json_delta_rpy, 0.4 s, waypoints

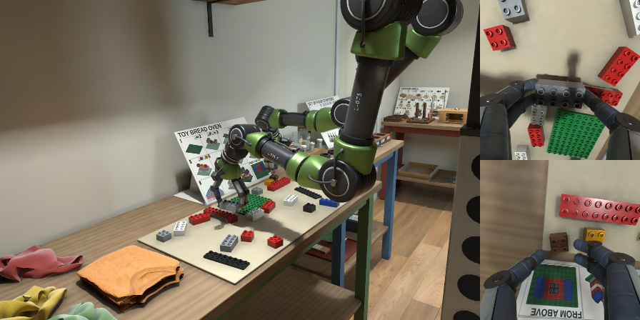R 684 -269 867, -1 2 -100, -23 97 2, 39, tips 0 -29 145, 12 27 147, -12 27 147. L 548 173 877, -1 0 -100, 100 9 -1, 58, tips 0 37 145, 12 -38 146, -12 -38 146. Base. Camera -192 996 1317, 62 -74 -26, -77 -63 -4

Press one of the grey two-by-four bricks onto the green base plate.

{"right": {"position": {"x": 0.5, "y": -0.3, "z": -0.4}, "thumb": {"thumb_x": 0.0, "thumb_y": 0.2, "thumb_z": 0.7}, "index": {"index_x": 0.0, "index_y": 0.4, "index_z": 0.1}, "middle": {"middle_x": 0.0, "middle_y": 0.4, "middle_z": 0.1}}, "left": {"position": {"x": 74.3, "y": -97.0, "z": -10.9}, "rotation": {"roll": -0.4, "pitch": 1.0, "yaw": -5.8}, "grip": 0.34, "thumb": {"thumb_x": 0.0, "thumb_y": -15.8, "thumb_z": -3.0}, "index": {"index_x": 0.0, "index_y": 14.8, "index_z": -2.0}, "middle": {"middle_x": 0.0, "middle_y": 14.8, "middle_z": -2.0}}, "base": {"forward": 0.1, "left": 0.0, "turn_left": 0.0}}
